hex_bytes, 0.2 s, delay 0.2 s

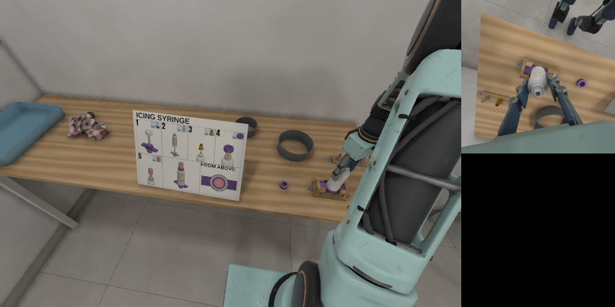R 393 570 402, 0 100 1, -91 0 -41, 44. Base. Camera 699, 0 76 65, 100 0 0

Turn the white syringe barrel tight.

8007FA8028027FBD4DBFA800800800
